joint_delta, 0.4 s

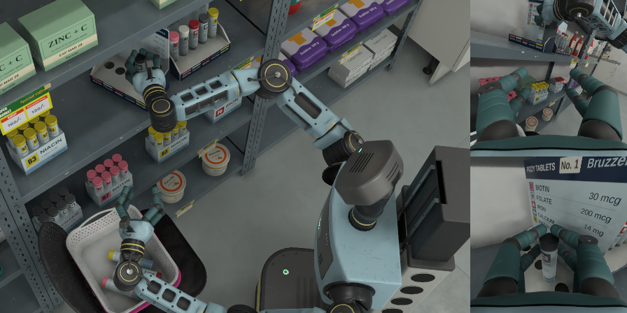R joints 119 33 -118 74 -146 99 4, 647 -417 911, 40 -90 -14, -91 -41 0, 4, tips 19 -10 131, 19 10 131, -19 18 133, -19 -17 133. L joints 56 2 -28 51 -64 70 -154, 596 -84 765, -2 -99 10, -96 5 26, 62, tips 18 39 131, 19 -39 131, -19 -39 131, -19 38 131. Torso joints 351. Camera 429 714 2256, -4 -53 -84, -99 -7 9

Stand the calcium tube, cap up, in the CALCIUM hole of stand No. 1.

R495502493509498502513499t500500500i500501500m500494498r500506498 L501500500498500500499501t500500500i500500500m500500500r500500500
